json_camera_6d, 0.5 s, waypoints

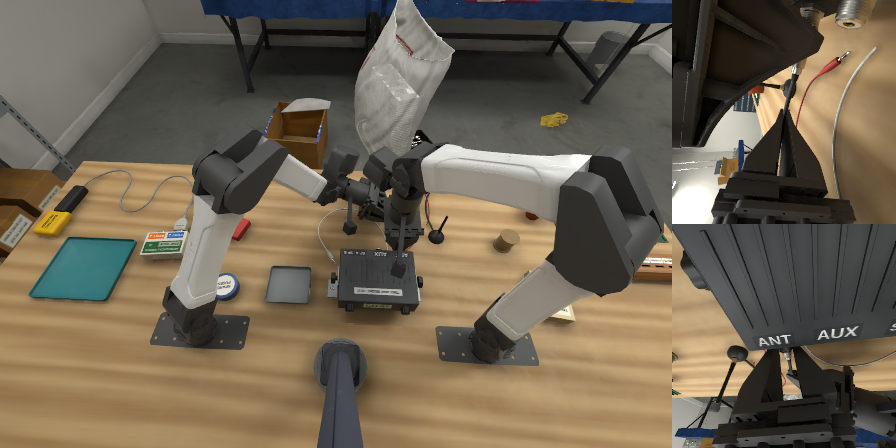R 145 57 665, 8 43 90, -100 0 9, 17. L 148 -7 711, 93 34 11, -30 56 78, 4. Camera 634, 0 -57 -82
{"right": {"position": [0.145, 0.057, 0.665], "rotation": [-0.039, 0.901, -0.432, -0.996, 0.000, 0.091], "gripper": 0.017}, "left": {"position": [0.148, -0.007, 0.711], "rotation": [-0.199, 0.759, -0.620, -0.295, 0.557, 0.776], "gripper": 0.004}}

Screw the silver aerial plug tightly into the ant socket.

{"right": {"position": [0.142, 0.058, 0.667], "rotation": [-0.011, 0.908, -0.418, -0.979, 0.076, 0.191], "gripper": 0.028}, "left": {"position": [0.148, -0.007, 0.711], "rotation": [-0.195, 0.760, -0.620, -0.296, 0.557, 0.776], "gripper": 0.002}}
